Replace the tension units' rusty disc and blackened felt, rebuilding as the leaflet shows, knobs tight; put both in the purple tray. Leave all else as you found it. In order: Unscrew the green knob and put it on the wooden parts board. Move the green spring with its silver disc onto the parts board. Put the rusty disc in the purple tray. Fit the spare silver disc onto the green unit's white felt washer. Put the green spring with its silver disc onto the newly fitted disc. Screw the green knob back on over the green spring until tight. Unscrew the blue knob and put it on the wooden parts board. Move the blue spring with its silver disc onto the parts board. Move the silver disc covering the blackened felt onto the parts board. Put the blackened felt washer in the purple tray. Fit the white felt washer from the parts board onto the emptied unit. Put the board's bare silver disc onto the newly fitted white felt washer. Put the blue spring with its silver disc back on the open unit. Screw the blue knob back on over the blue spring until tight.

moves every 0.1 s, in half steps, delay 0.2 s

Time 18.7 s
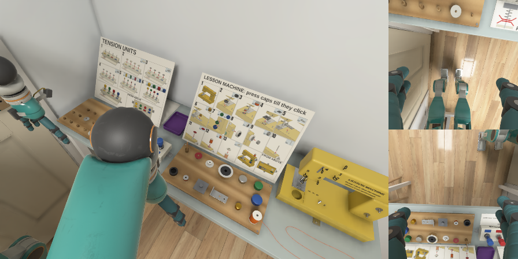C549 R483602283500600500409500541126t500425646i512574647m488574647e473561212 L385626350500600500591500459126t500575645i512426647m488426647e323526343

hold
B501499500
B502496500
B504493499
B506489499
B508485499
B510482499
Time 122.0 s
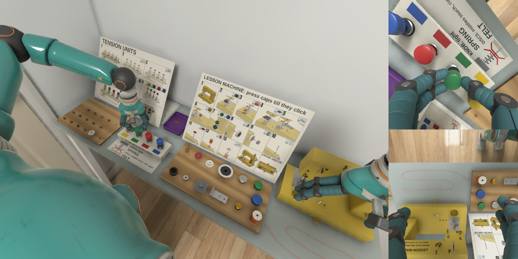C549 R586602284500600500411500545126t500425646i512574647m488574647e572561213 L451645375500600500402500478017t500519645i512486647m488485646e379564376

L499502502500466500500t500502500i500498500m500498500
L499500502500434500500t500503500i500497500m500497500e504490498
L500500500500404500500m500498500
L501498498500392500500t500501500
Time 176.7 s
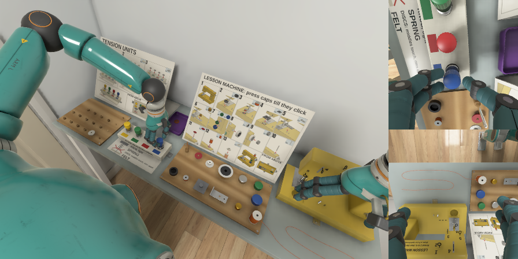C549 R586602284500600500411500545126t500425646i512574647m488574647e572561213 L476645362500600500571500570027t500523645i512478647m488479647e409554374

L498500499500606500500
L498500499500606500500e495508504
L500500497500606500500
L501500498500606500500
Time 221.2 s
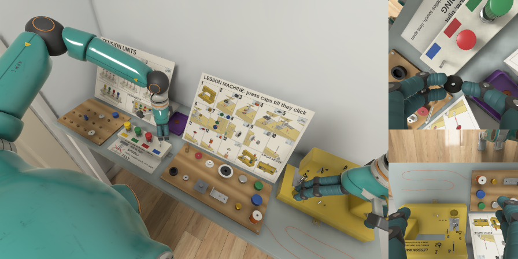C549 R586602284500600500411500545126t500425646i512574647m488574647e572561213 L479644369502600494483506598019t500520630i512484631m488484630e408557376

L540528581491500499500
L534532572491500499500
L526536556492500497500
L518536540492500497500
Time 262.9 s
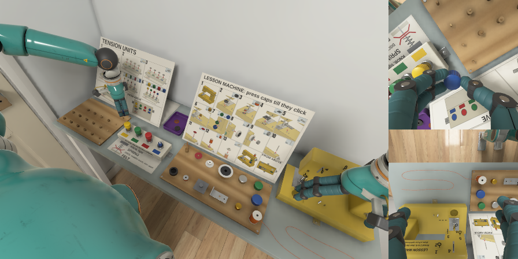C549 R586602284500600500411500545126t500425646i512574647m488574647e572561213 L435639394500600500458500591017t500518646i512485646m488484647e366557370

L584488435500480500500
L584494432497478500500e579482510
L582498434498478499500
L579502439500480500500
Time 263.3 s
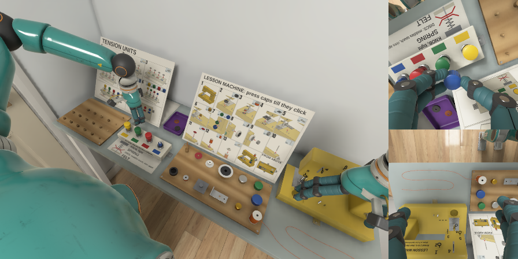C549 R586602284500600500411500545126t500425646i512574647m488574647e572560213 L453637379500600500445499583017t500518646i512485646m488484647e380554374

L575506441500480500500
L562514451500478500500
L546518464498480499500
L527520480500484497500
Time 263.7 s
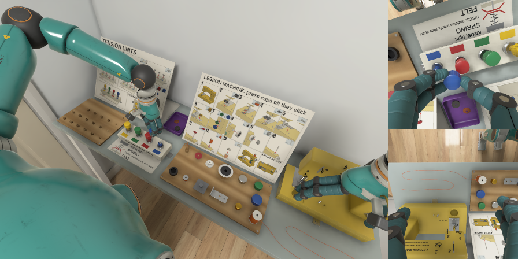C549 R586602284500600500411500545126t500425646i512574647m488574647e572561213 L468637367499600500434499575017t500518646i512485646m488484647e399552375

L511518491501488498500
L502512497500494500500
hold
hold
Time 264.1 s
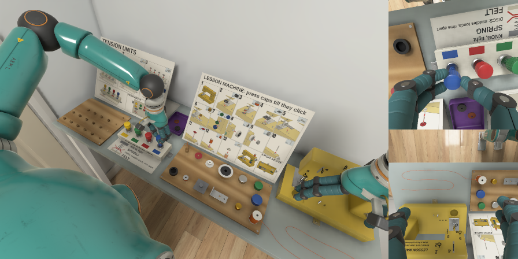C549 R586602284500600500411500545126t500425646i512574647m488574647e572561213 L475642362500600500424500566017t500518646i512485646m488484647e407553374

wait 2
L500502500
L500508500
L500514500
L500514500
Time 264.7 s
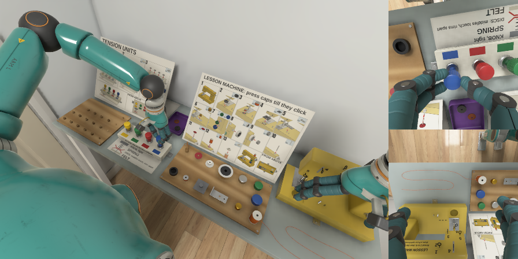C549 R586602284500600500411500545126t500425646i512574647m488574647e572561213 L475642362500600500424500566017t500518646i512485646m488484647e407553375

L500514500i500507498m500509497
hold
hold
L500502503500508500500t500489496i500508497m500510497
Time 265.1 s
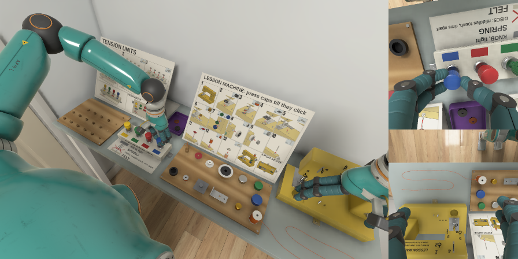C549 R586602284500600500411500545126t500425646i512574647m488574647e572561213 L475645361500600500425500566017t500518645i512485646m488484647e408555375

L500502503500518500500t500488495i500509496m500511496
L500502503500534500500t500487495
L500502503500552500500
L500502503500576500500e499504502
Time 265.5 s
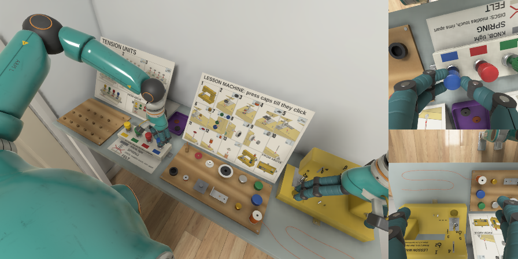C549 R586602284500600500411500545126t500425646i512574647m488574647e572561213 L475645361500600500431500572017t500518645i512485646m488484646e408555375

L502502501500596500500
L502502501500604500500
L502502501500606500500
L502502501500606500500e496514505
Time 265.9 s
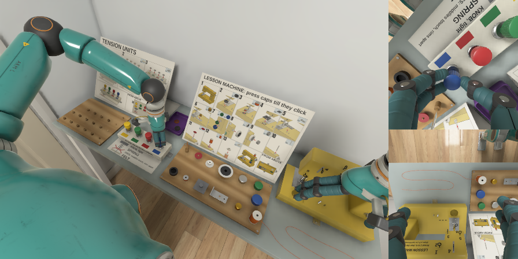C549 R586602284500600500411500545126t500425646i512574647m488574647e572561213 L475645362500600500484500599016t500518645i512485646m488484646e408557376

L502502501500606500500
L500502500500606500500e499506502
L500502500498606499500
L500502500500608500500
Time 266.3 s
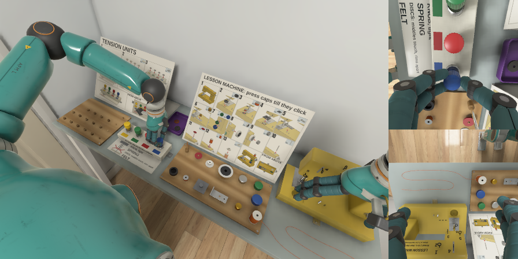C549 R586602284500600500411500545126t500425646i512574647m488574647e572561213 L475645362500600500558500581016t500518645i512485646m488484646e407560377

L500502500500606500500
L500502500500606500500e499506502
L500502500500606500500
L498502499500604500500
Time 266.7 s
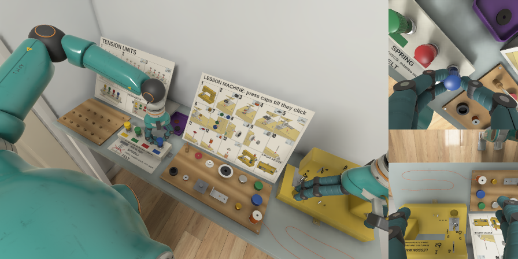C549 R586602284500600500411500545126t500425646i512574647m488574647e572561213 L476645362500600500599500515016t500518645i512485646m488484646e406562377

L498502499500606500500
L498502499500606500500
L498502499500604500500e499506502
L497502500500604500500
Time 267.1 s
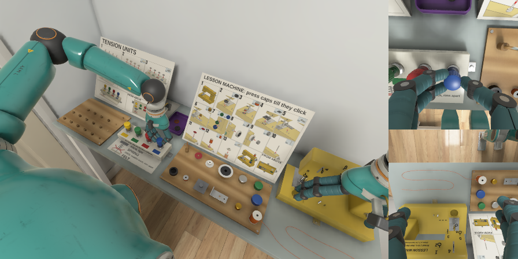C549 R586602284500600500411500545126t500425646i512574647m488574647e572561213 L476645361500600500580500441016t500518645i512485646m488484646e406564378

L497502500500606500500
L497502500500606500500e496506502
L497502500500606500500
L497502500500606500500
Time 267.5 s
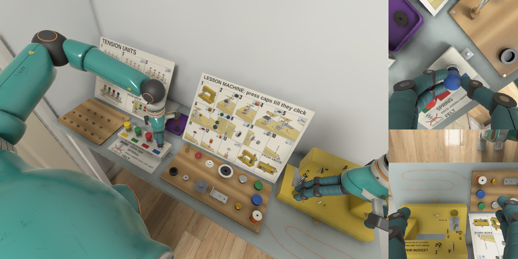C549 R586602284500600500411500545126t500425646i512574647m488574647e572561213 L476645361500600500516500401016t500518645i512485646m488484646e405566378

L496502502499606502500e497504500
L498502503499604502500
L499502502500604500500
L498502503498604499500
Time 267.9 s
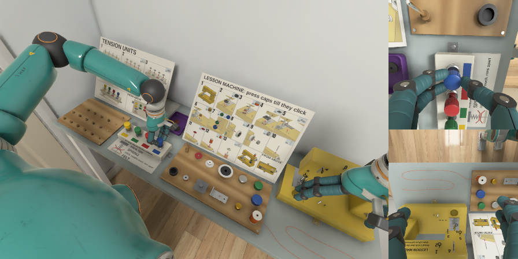C549 R586602284500600500411500545126t500425646i512574647m488574647e572561213 L475645361500600500440500420016t500518645i512485646m488484646e405567379

L498502503498602499500e496508502
L499502502500580500500
L499502502500554500500
L499502502500526500500
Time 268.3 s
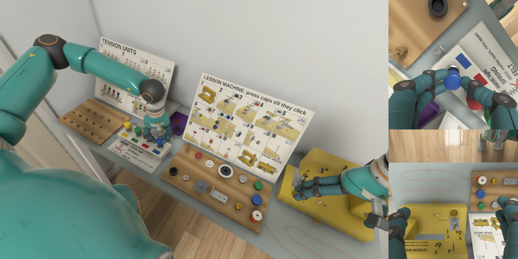C549 R586602284500600500411500545126t500425646i512574647m488574647e572561213 L475645361500600500402500482016t500518645i512485646m488484646e404569379

hold
hold
L499502502500498500500t500490496i500507498m500509497
L499502502500494500500t500497499i500502499m500503499
L499502502500482500500t500501500i500499500m500499500
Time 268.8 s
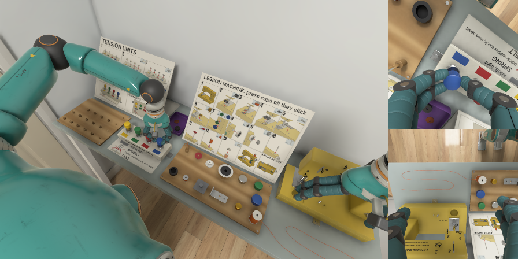C549 R586602284500600500411500545126t500425646i512574647m488574647e572561213 L475645361500600500400500499016t500518645i512485646m488484646e404570379

L499502502500466500500t500502500i500498500m500498500
L499502502500436500500t500503500i500497500m500497500e504492498
L502502501500406500500t500503500i500497500
L503498500500392500500t500502500
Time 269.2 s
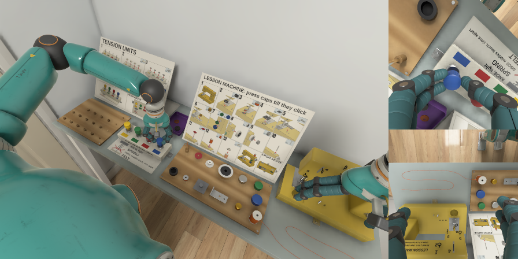C549 R586602284500600500411500545126t500425646i512574647m488574647e572561213 L475645361500600500401500486020t500519645i512484646m488482647e404570379

L500498500500390500500
L500498500500390500500i500498500m500499500e502488497
L500500500500390500500
L503500500500390500500m500499500
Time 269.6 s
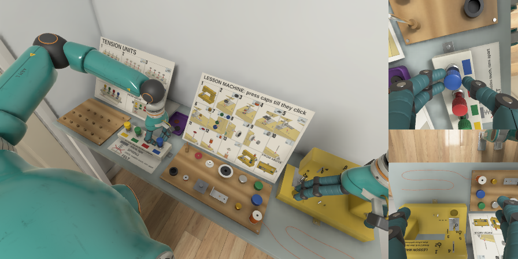C549 R586602284500600500411500545126t500425646i512574647m488574647e572561213 L475645361500600500437500422025t500522645i512481646m488480647e404568379

L501502498500390500500
L502500501500390500500e504488498
L500500500500392500500
L500498500500392500500
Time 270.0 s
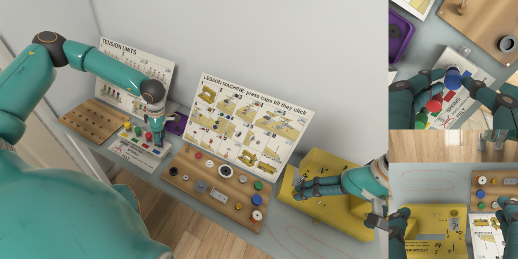C549 R586602284500600500411500545126t500425646i512574647m488574647e572560213 L475645361500600500514500401026t500522645i512479646m488479647e405567379

L502498501500390500500
L500500503500390500500i500499500e505488496
L499500502502390501500
L500498500500390500500
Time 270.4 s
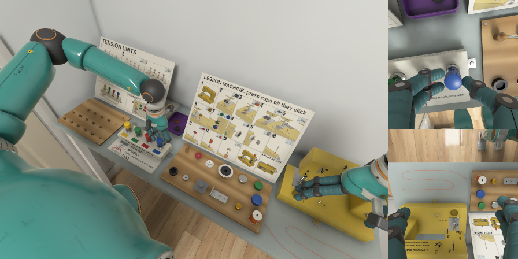C549 R586602284500600500411500545126t500425646i512574647m488574647e572561213 L476645361500600500582499443026t500522645i512479646m488479647e405565378

L500500500500390500500
L500500500500390500500e506484495
L500500500500392500500
L500498500500390500500
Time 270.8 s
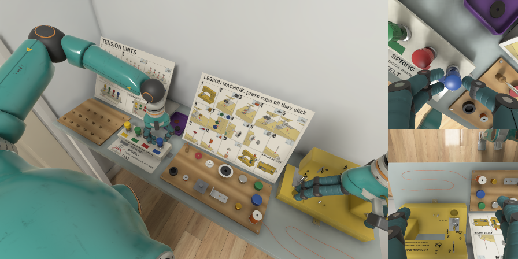C549 R586602284500600500411500545126t500425646i512574647m488574647e572561213 L475645362500600500598500522027t500522645i512478646m488479647e406563378

L499500502499390502500
L499500502500390500500
L500500500500392500500e504484495
L498500499500392500500
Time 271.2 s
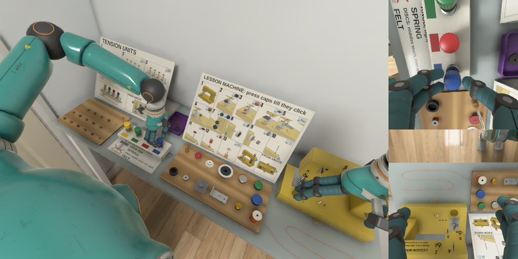C549 R586602284500600500411500545126t500425646i512574647m488574647e572561213 L475645362500600500559500580027t500522645i512478646m488479647e406560377

L498500499500390500500
L500500500500390500500
L500500500500394500500e510484493
L501498498500418500500
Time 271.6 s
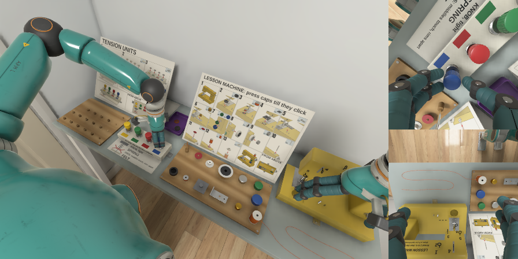C549 R586602284500600500411500545126t500425646i512574647m488574647e572561213 L475645362500600500472500596027t500522645i512478646m488479647e407557376

L501498498500446500500
L500502500500472500500
L499500502
hold
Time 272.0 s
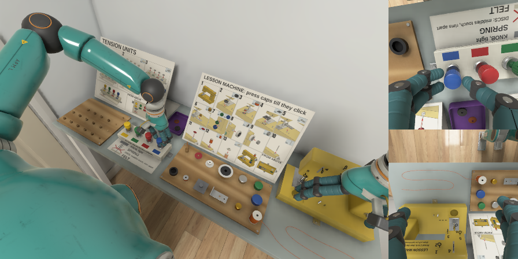C549 R586602284500600500411500545126t500425646i512574647m488574647e572561213 L475645361500600500422500562027t500522645i512478646m488479647e408554375

hold
L500500500500502500500t500496500i500503500m500504500
L500500500500504500500t500495500i500504500m500505500
L500500500500510500500t500495500i500504500m500505500
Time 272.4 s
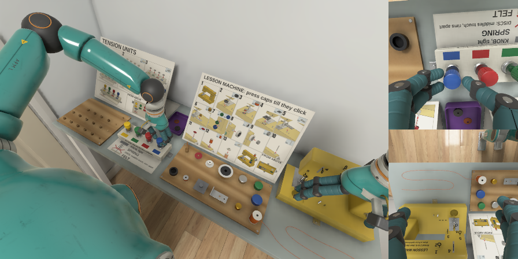C549 R586602284500600500411500545126t500425646i512574647m488574647e572561213 L475645362500600500419500559027t500522645i512478646m488479647e408554375

L500500500500520500500t500499500i500504500m500505500
L500500500500538500500t500501500i500504500m500500499
L500500500500558500500t500498499i500501500m500502499
L500502500499580502500t500492498i500503499m500505499
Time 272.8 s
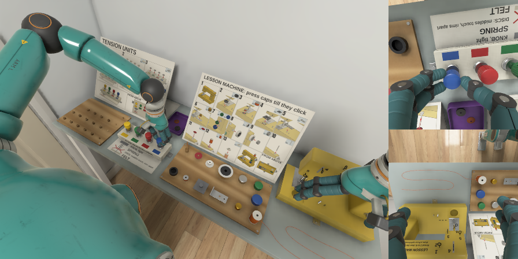C549 R586602284500600500411500545126t500425646i512574647m488574647e572561213 L475645362500600500424500565020t500519646i512482646m488483647e408555375

L500502500499598502500t500488496i500506498m500508498e496512505
L500500500500604500500t500488495i500508497m500509497
L500500500500606500500t500488496i500509497m500509497
L500500500500606500500t500487495i500510496m500510496e498510503
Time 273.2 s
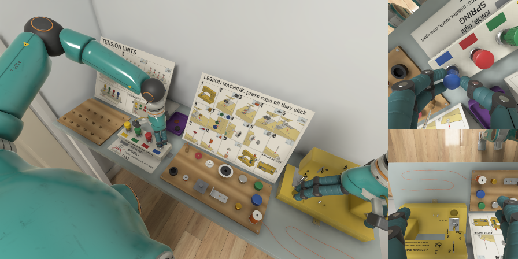C549 R586602284500600500411500545126t500425646i512574647m488574647e572561213 L475645362500600500471500596018t500518645i512482647m488484647e407557376

L498500499500606500500
L498500499500608500500m500511496
L498500499500606500500m500510497e499506502
L498500499500604500500
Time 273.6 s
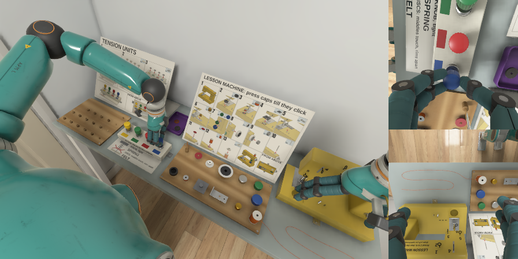C549 R586602284500600500411500545126t500425646i512574647m488574647e572561213 L476645362500600500548500588017t500517645i512483646m488484646e407560377

L497500500500604500500
L497500500500606500500
L497500500500608500500
L497500500500606500500e499506502
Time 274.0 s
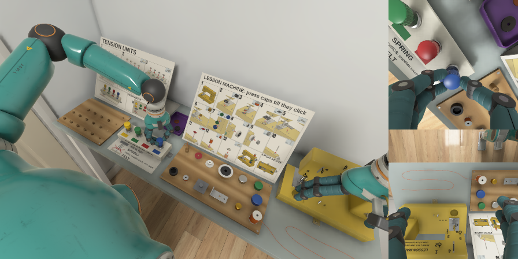C549 R586602284500600500411500545126t500425646i512574647m488574647e572561213 L476645361500600500596500528016t500517645i512483646m488484647e406562377

L499500502500606500500
L499500502500606500500
L498500503500606500500e496508502
L498500503500606500500
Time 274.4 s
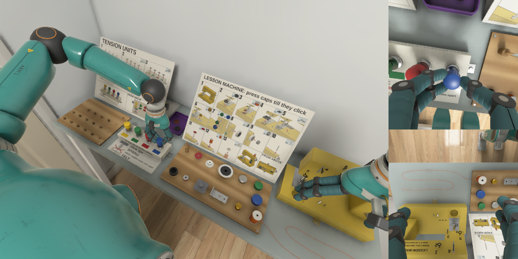C549 R586602284500600500411500545126t500425646i512574647m488574647e572561213 L476645361500600500587500450016t500517645i512483646m488485647e406564378

L499500502500606500500
L499500502500606500500e497502500
L499500502500606500500
L499500502500608500500
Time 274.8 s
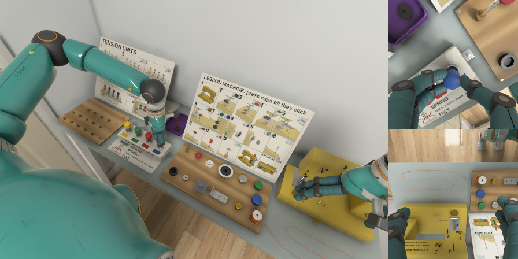C549 R586602284500600500411500545126t500425646i512574647m488574647e572561213 L475645361500600500526500404016t500517645i512483646m488485647e405567379

L499500502498606499500
L500500503498604499500e496506502
L500500503500608500500
L499500502500608500500
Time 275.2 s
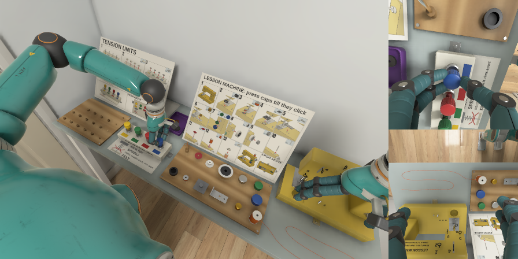C549 R586602284500600500411500545126t500425646i512574647m488574647e572561213 L475645361500600500450500413016t500517645i512483646m488485647e404568379

L500500500500602500500e497502500
L500500500500580500500
L500500500500552500500
L500500500498526499500
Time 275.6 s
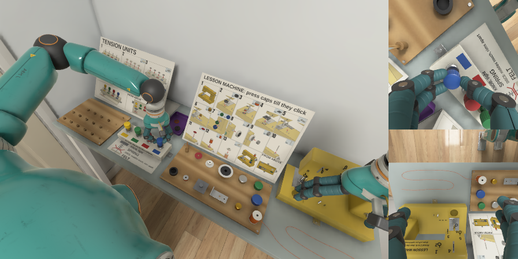C549 R586602284500600500411500545126t500425646i512574647m488574647e572561213 L475645361500600500403500475016t500517645i512483646m488485647e404569379

hold
L500500500500502500500
hold
hold
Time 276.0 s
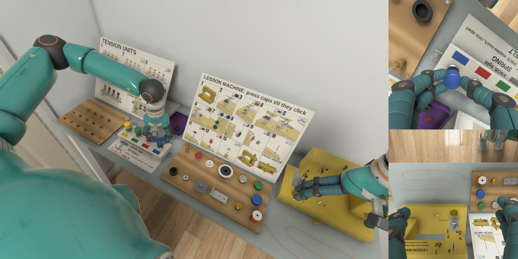C549 R586602284500600500411500545126t500425646i512574647m488574647e572561213 L475645361500600500400500499016t500517645i512483646m488485647e404570379

L500500500500498500500t500490496i500507498m500507497
L500500500500494500500t500496499i500502499m500502499
L500500500500484500500t500501500i500499500m500499500
L500500500500468500500t500502500i500498500m500498500
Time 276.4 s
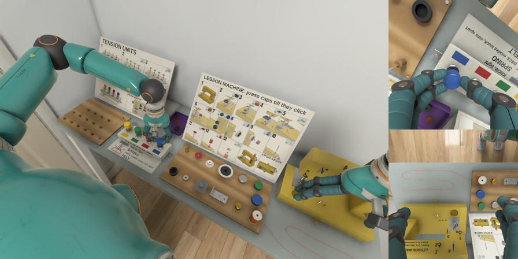C549 R586602284500600500411500545126t500425646i512574647m488574647e572561213 L475645362500600500400500499017t500517645i512483646m488485647e404570379

L501500498500436500500t500503500i500497500m500497500
L501500498500406500500t500503500i500497500m500497500e504490498
L501500498500394500500
L500500500500390500500i500499500m500497500
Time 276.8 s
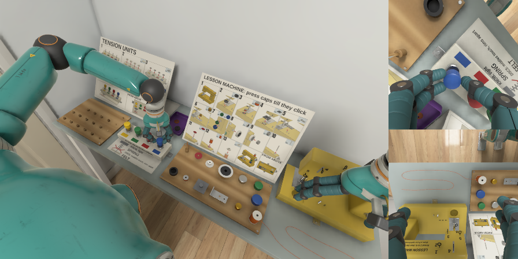C549 R586602284500600500411500545126t500425646i512574647m488574647e572561213 L475645361500600500404500472022t500520646i512481646m488482647e404570379

L500500500500390500500m500498500
L502500501500388500500e504490498
L502500501502390501500
L500500500502392501500
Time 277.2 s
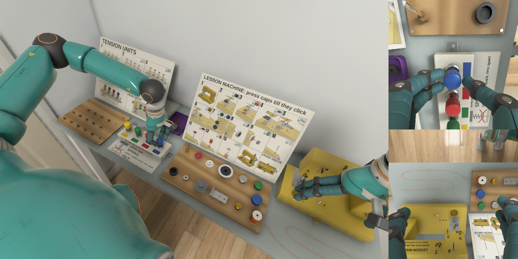C549 R586602284500600500411500545126t500425646i512574647m488574647e572561213 L475645361500600500454500411026t500522646i512479646m488479647e404568379

L500500500500392500500e501492498
L500500500500392500500
L502498501500390500500
L502500501500390500500e502486497
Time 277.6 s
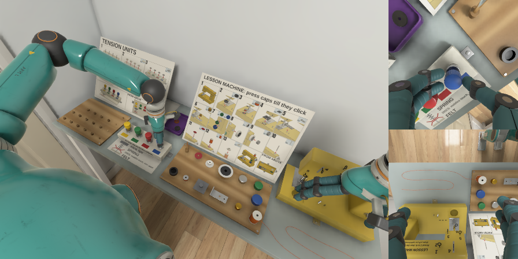C549 R586602284500600500411500545126t500425646i512574647m488574647e572561213 L475645361500600500533500406027t500522646i512479646m488478647e405566378

L502500501500390500500
L500500500500390500500
L500500500500390500500
L499500502502390501500
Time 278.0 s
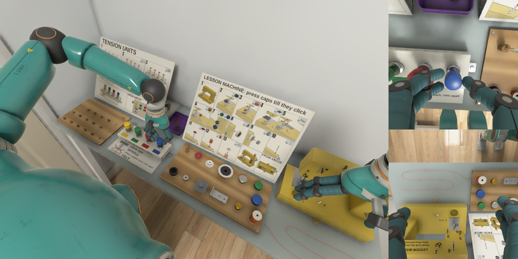C549 R586602284500600500411500545126t500425646i512574647m488574647e572561213 L476645362500600500592500461027t500522646i512479646m488478647e406564378

L499500502502390501500e502486497
L500500500500390500500
L500500500500390500500
L499500502500390500500e504484495
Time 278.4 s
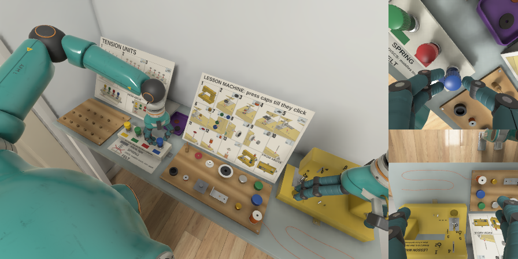C549 R586602284500600500411500545126t500425646i512574647m488574647e572561213 L475645362500600500591500541027t500522646i512479646m488478647e406562377

L500500500500392500500
L498498499500390500500
L498500499500390500500
L500500500500390500500
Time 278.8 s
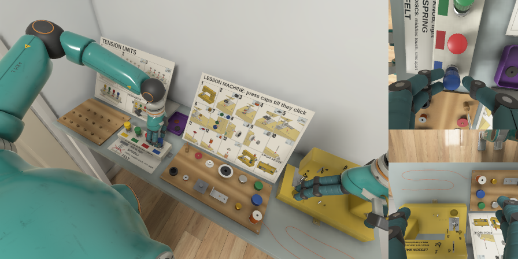C549 R586602284500600500411500545126t500425646i512574647m488574647e572560213 L475645362500600500532500595027t500522646i512479646m488478647e407559376

L500500500500392500500e506486495
L500500500500394500500
L498500499500418500500
L498500499500446500500
